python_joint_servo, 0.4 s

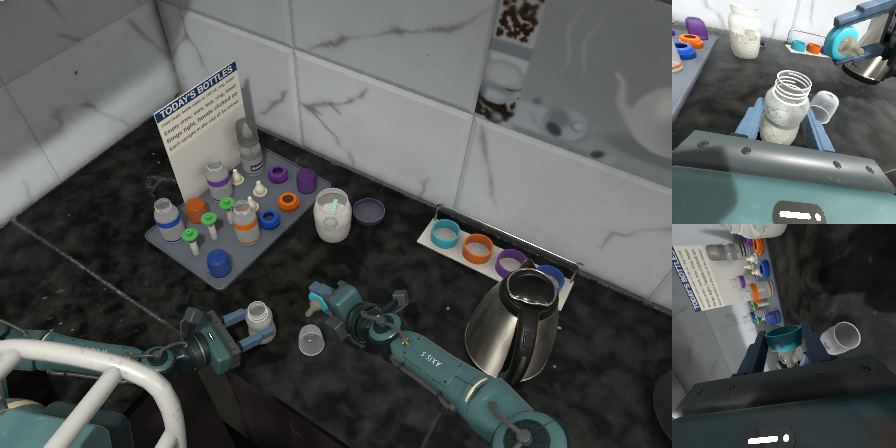R joints 112 35 -129 104 0 4 3, 532 -16 123, 39 78 -49, -11 -49 -86, 46. L joints 49 56 -85 127 -25 -41 -91, 474 100 49, 84 -49 -24, -50 -87 0, 51. Torso joints 355. Base. Camera 47 -276 998, 58 27 -77, 40 -92 -2
right.servo_j([1.954, 0.613, -2.256, 1.808, 0.003, 0.072, 0.060])
right.gripper.move(0.046)
left.servo_j([0.864, 0.986, -1.479, 2.209, -0.431, -0.719, -1.596])
left.gripper.move(0.051)
torso.move(0.355)
base.move(0.000, 0.000, 0.000)

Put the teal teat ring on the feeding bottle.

right.servo_j([1.851, 0.617, -2.105, 1.880, 0.265, -0.058, 0.325])
right.gripper.move(0.040)
left.servo_j([0.868, 0.984, -1.486, 2.203, -0.415, -0.715, -1.603])
left.gripper.move(0.043)
